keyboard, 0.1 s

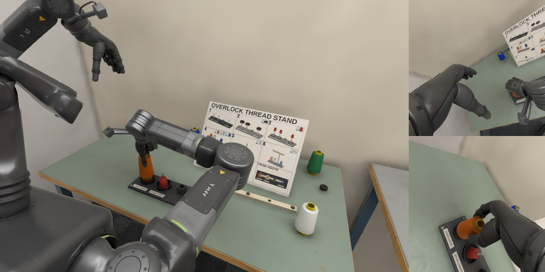R -223 478 696, 0 100 0, -20 0 98, 39, tips 14 18 124, 23 73 126, 6 72 125, -10 43 56, -22 42 51. L -298 154 698, 0 100 0, -32 0 -95, 96, tips 15 12 123, 21 -106 124, 4 -106 125, -13 -107 122, -28 -104 102. Base. Camera 1333, 1 47 88, 100 -1 0

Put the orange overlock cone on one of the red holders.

R> f4 x13 thumb 0 -7 1 index 0 4 1 middle 0 4 1
